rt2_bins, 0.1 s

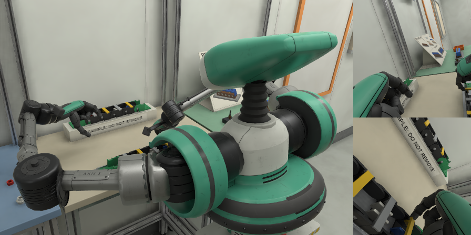R 468 -36 925, 1 -32 -95, 100 -1 2, 33, tips 16 14 125, 15 78 125, 6 45 63, -10 43 56, -22 41 51. L 563 208 1033, -10 -60 -80, -48 73 -48, 47, tips 15 -4 124, 15 -89 125, 6 -44 74, -10 -40 66, -22 -39 60. Base. Camera -385 555 1562, 72 -53 -45, -58 -81 4

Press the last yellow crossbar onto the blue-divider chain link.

0 129 128 127 125 128 128 208 128 128 128 128 128 128 128 128 128 128 128 128 128 128 128 128 128 128 128 128 128 131 128 128 128 128 128 128 128 128 128 128 128 128 128 128 128 128 128 128
